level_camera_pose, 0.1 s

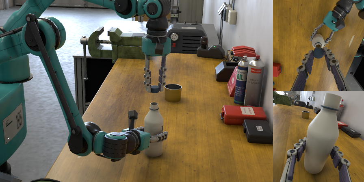R 71 617 1212, 49 25 83, 86 0 -51, 63. L 66 439 1205, -1 100 0, -96 -1 -28, 30. Camera 693, 0 36 93, 100 -1 0
R518654553549525583586500449063 L516610551499600500404499472030

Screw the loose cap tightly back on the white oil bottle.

R518655553550525583586499449050 L517616551500600500404500472015
